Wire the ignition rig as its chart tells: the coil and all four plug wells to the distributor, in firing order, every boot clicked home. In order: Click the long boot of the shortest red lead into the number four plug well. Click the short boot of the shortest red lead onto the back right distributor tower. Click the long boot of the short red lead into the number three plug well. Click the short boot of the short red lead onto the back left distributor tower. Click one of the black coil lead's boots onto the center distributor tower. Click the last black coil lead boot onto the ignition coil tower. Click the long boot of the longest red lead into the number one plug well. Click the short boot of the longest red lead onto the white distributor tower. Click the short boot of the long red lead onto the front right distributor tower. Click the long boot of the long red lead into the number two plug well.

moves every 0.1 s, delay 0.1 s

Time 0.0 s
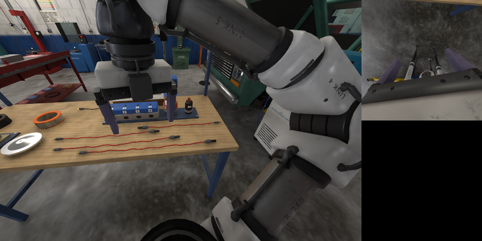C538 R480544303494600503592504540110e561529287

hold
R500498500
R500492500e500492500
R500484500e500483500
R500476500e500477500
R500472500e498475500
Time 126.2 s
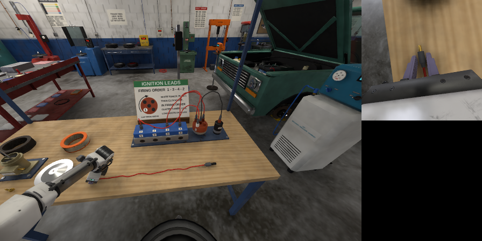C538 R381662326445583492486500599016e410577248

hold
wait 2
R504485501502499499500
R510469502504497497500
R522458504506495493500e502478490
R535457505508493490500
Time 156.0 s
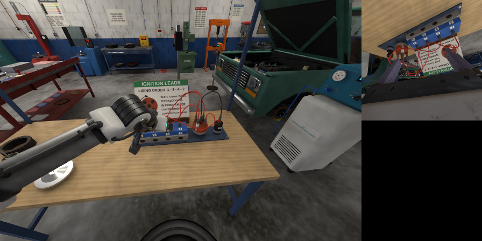C538 R477584342507578563401498513110e415550237

R504539507496503500500
R503522503
R501508500
hold
hold
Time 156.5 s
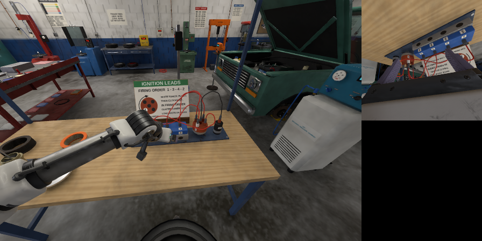C538 R480600345511582556402500519110e413555244

hold
hold
R500499501
hold
hold
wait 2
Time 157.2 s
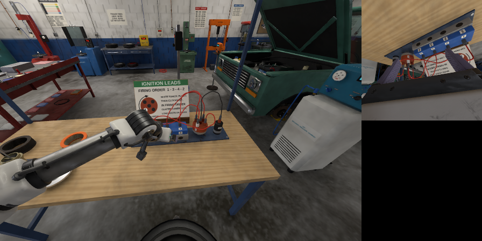C538 R480600345511582556402500519110e413554244

hold
hold
hold
hold
hold
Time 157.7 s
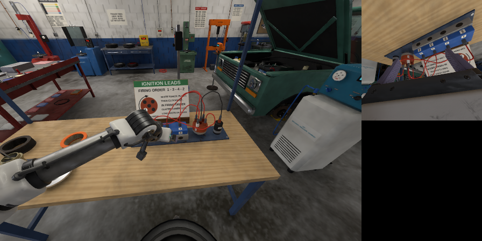C538 R480600345511582556402500519110e413554244

done
